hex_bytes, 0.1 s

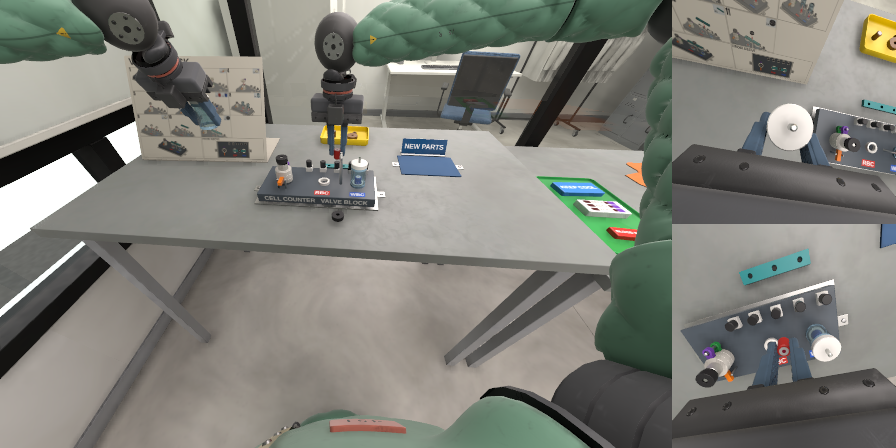R 4 255 535, 0 100 0, 99 0 -13, 16. L -300 184 542, 4 86 50, 100 0 -8, 38. Camera 1228, 0 69 72, 100 0 0

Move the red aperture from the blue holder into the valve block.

7917778728038007C5FEE7FD7F78007FA8017FDB49
